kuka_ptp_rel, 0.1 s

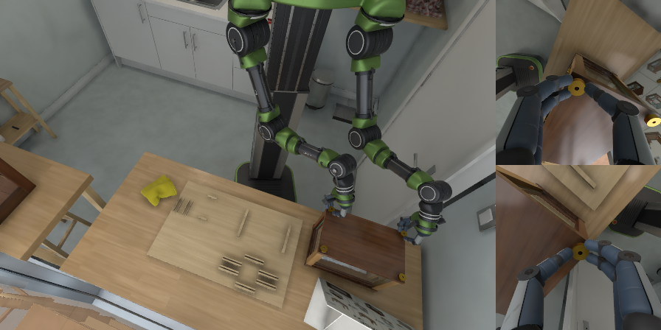R joints -40 25 87 -12 -73 -162, 550 146 1072, 0 0 -100, -93 -37 0, 17, tips 0 -16 145, 12 17 146, -12 17 146. L joints 21 27 84 13 -73 161, 655 419 1072, 0 0 -100, 100 3 0, 17, tips 0 17 145, 12 -17 146, -12 -17 146. Torso joints 786. Base. Camera 973 -274 2038, -55 7 -83, 3 100 6

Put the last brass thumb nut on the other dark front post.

R: GRIP(1.7)
R: SET_thumb({thumb_x 0.0, thumb_y 4.8, thumb_z -1.4})
R: SET_index({index_x 0.0, index_y -3.0, index_z -0.9})
R: SET_middle({middle_x 0.0, middle_y -3.6, middle_z -1.1})
L: GRIP(1.6)
